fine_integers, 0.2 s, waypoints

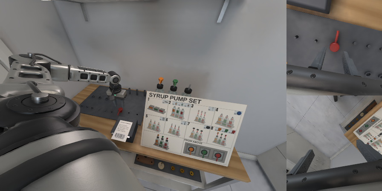R 371 -284 432, 0 0 -100, 0 100 0, 110. L 318 501 78, 0 0 -100, -51 86 0, 42. Base. Head 44 40. Camera 101 60 545, 55 54 -64, 70 -71 0
37075,-28386,43219,19,31411,-5,11000,31849,50103,7846,8249,-30310,66,4190,0,0,0,7757,6904

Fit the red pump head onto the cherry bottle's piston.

37073,-28386,43218,19,31411,-3,11000,31848,50103,7246,8250,-30309,69,4190,0,-6,-4,7729,6901
